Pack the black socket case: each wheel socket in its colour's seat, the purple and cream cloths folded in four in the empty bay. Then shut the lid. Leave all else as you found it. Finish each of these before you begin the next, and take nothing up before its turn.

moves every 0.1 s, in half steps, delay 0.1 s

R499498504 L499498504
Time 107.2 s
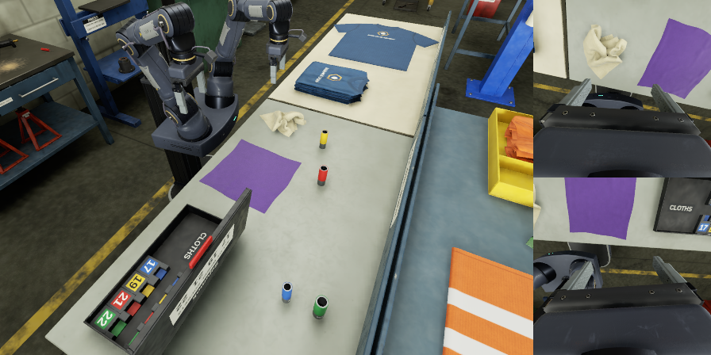C546 R443624447500600500469500405110e392596498 L510643523500600500469500405110e472602589

R499494504 L499496504
R499486504e500488500 L499488502e500488500
R498474501e500474500 L499476502e500474500
R498464501e499462502 L498462501e500462500
R499454504e501458498 L497454503e501460498
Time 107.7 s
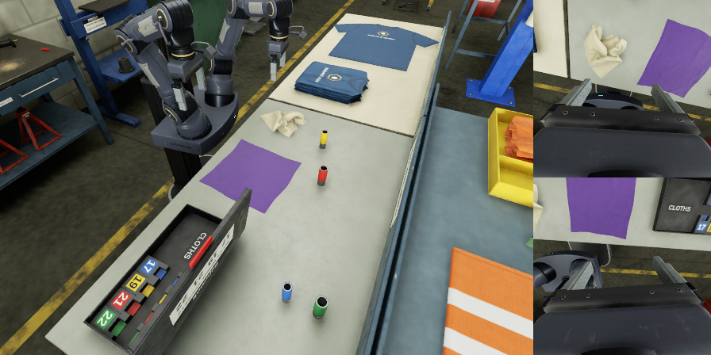C546 R443620447500600500469500405110e392593498 L510639523500600500469500405110e472600589

R499444504e503458497 L499444504e501458496
R499444502e503456497 L499446504e501458496
R498452501e502456499 L499452502e501456498
R499456504e500456500 L499456502e500456500
R499456504e500456500 L499456502e500456500
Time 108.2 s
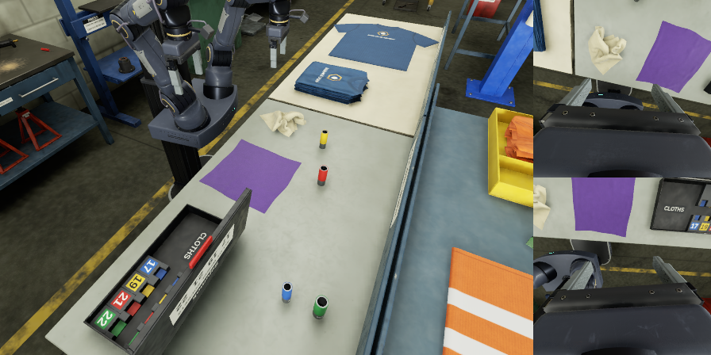C546 R443607447500600500469500405110e393582498 L510626523500600500469500405110e472589588

R499456504e500456500 L499456504e500456500
R498456501e500458500 L499458504e500458500
R498456501e500458500 L497456503e500458500
R499456504e500458500 L498456501e500458500
R499456504e500458500 L499454502e500458500
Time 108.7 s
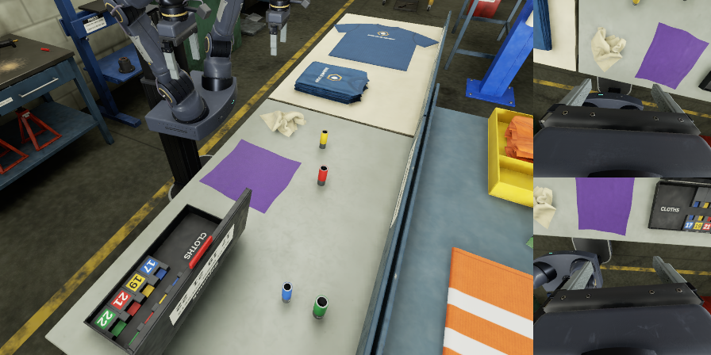C546 R443596447500600500469500405110e393570498 L510614523500600500469500405110e472577588

R499456504e500458500 L499458504e500458500
R499458504e500458500 L499460504e499458502
R499456504e500458500 L499456504e500458500
R497454503e500456500 L499454502e500456500
R497462503e499458502 L497462503e499458502
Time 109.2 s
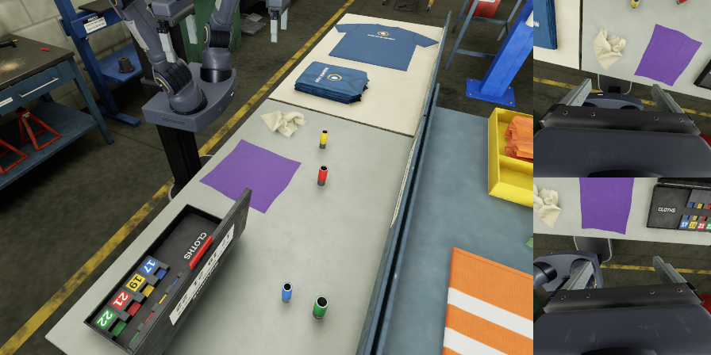C546 R443584447500600500469500405110e392559498 L510603523500600500469500405110e472566588

R499472502e497460503 L497472503e501458504
R499484502e497474503 L499484504e501474504
L499494504
hold
hold
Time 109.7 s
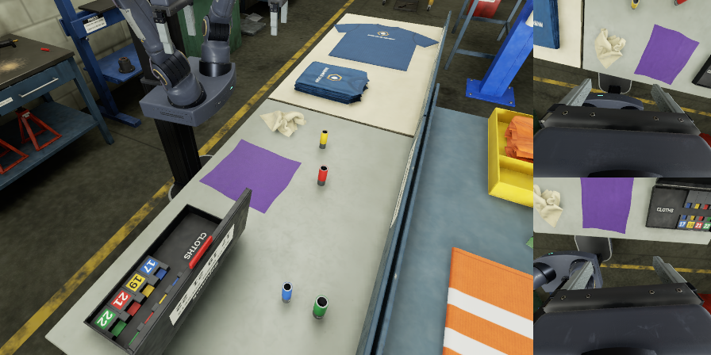C546 R443580447500600500469500405110e392551498 L510598523500600500469500405110e472558589

hold
hold
B499496501
B498486505
B496471510
R495500496 B493457514
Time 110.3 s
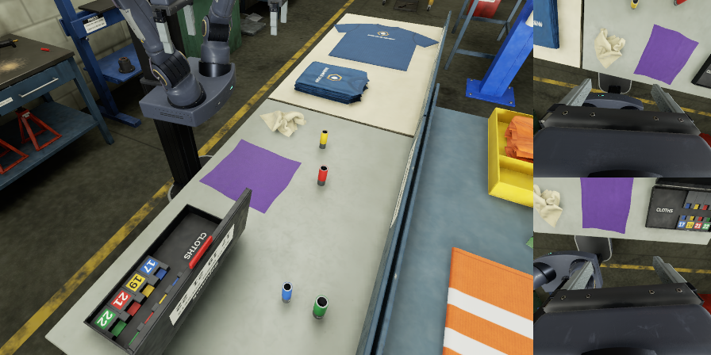C546 R443580446500600500470500405110e391551496 L510598522500600500470500405110e471558587

B491447516
B491442518
B492444518
B493450517
B494459514
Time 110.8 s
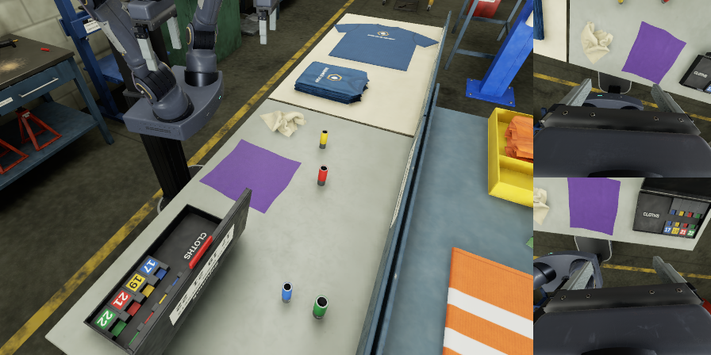C546 R438580422500600500475500403110e384551471 L500598502500600500475500403110e458558566

B495472509
L498498506 B498487504
B508494506
B522492514
B536486523
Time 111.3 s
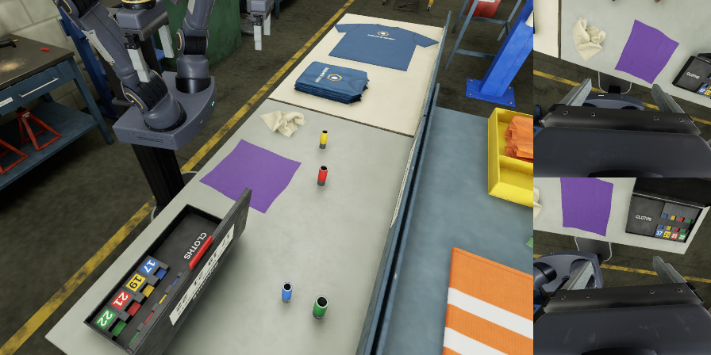C546 R438579413501600500479500402110e382551458 L497598495500600500479500402110e453558556

B542482528
B541483527
B530487520
B515494510
hold
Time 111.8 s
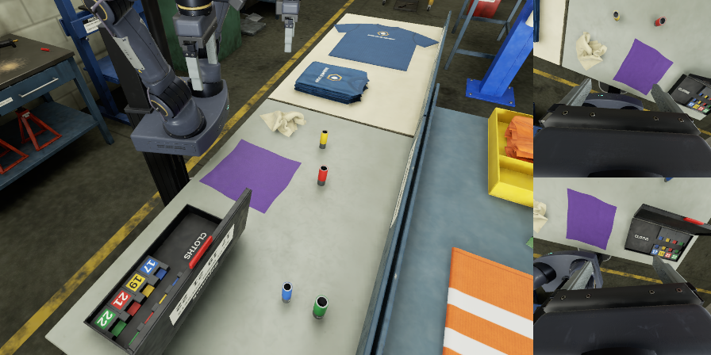C546 R468580404500600500487500401110e406551446 L519599491499600500487500401110e468558550

hold
hold
hold
hold
hold
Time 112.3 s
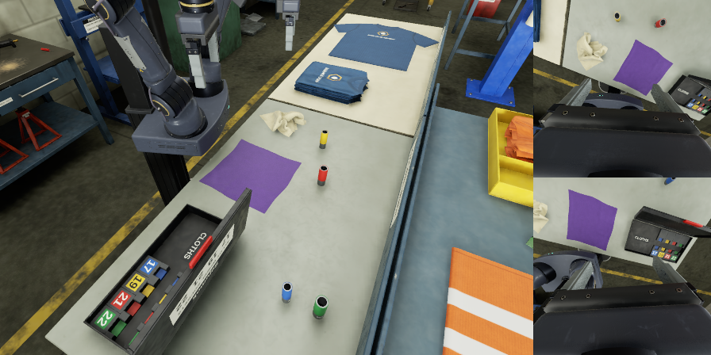C546 R467580405500600500488500401110e407551446 L518598492500600500488500401110e468558550

hold
hold
hold
hold
R503512488499496502500
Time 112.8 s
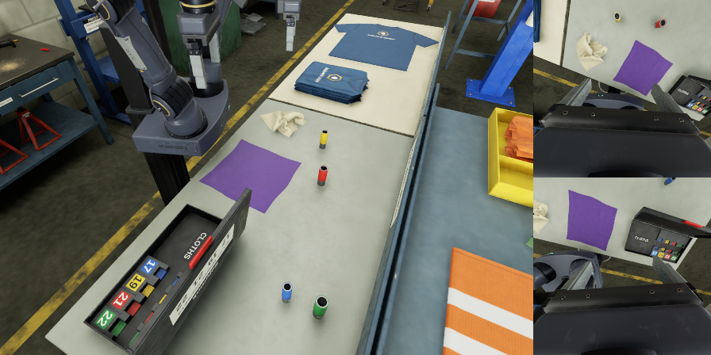C546 R468580405500600500488500401110e407551446 L519598492500600500488500401110e469558550

R508530471499492504493
R516550451496488505500
R522562438496482507488
R527572427495474511500
R532572424495470511483
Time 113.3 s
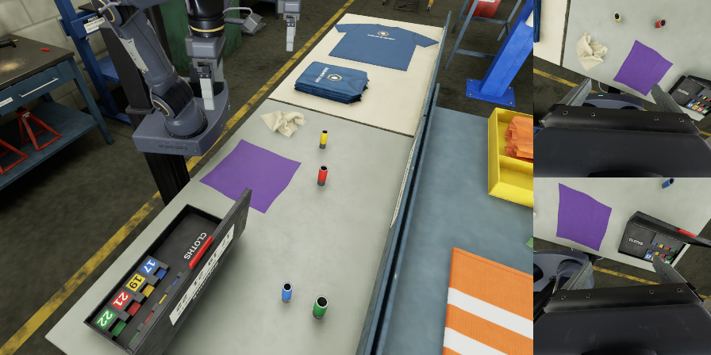C546 R471590395496600498497498400110e413552442 L519598492500600500488500401110e469558550

R538574426495466511500
R540574428493466510495
R545574430490464512500
R547572432490464512496
R550576433488464513500
